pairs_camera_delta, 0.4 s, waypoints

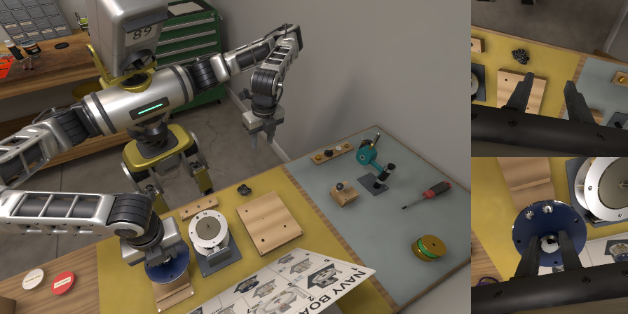R -167 237 541, 5 66 75, 90 -35 25, 28. L 83 -46 712, 5 66 75, 90 -36 25, 46. Base. Camera 692, -5 -66 -75

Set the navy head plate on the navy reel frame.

R: position x=+61 y=-62 z=+29 rotation rx=+0.0 ry=+0.0 rz=+0.0 grip=-27 | L: position x=+0 y=+0 z=+0 | base forward=+0 left=+0 turn_left=+0.0
